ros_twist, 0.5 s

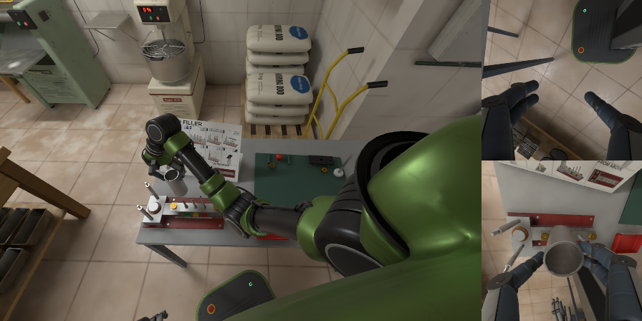R 560 15 1086, -12 -9 -99, -36 -93 13, 47, tips 0 -31 145, 12 33 147, -12 32 147. L 139 217 892, 27 -2 -96, -96 7 -27, 70, tips 0 44 145, 12 -43 147, -12 -43 147. Base. Head -28 54. Camera 96 -33 1731, 51 -27 -81, -47 -88 0

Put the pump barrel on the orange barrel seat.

right_twist: {linear: {x: 0.040, y: 0.189, z: -0.088}, angular: {x: 0.02, y: -0.07, z: 0.04}}
right_gripper: {position: 0.032}
right_thumb: {thumb_x: 0.000, thumb_y: 0.000, thumb_z: 0.000}
right_index: {index_x: 0.000, index_y: 0.000, index_z: 0.000}
right_middle: {middle_x: 0.000, middle_y: 0.000, middle_z: 0.000}
left_twist: {linear: {x: 0.000, y: 0.001, z: 0.000}, angular: {x: 0.00, y: 0.00, z: 0.00}}
left_gripper: {position: 0.070}
left_thumb: {thumb_x: 0.000, thumb_y: 0.000, thumb_z: 0.000}
left_index: {index_x: 0.000, index_y: 0.000, index_z: 0.000}
left_middle: {middle_x: 0.000, middle_y: 0.000, middle_z: 0.000}
cmd_vel: {linear: {x: 0.000, y: 0.000}, angular: {z: 0.000}}
head: {pan: 0.00, tilt: 0.00}
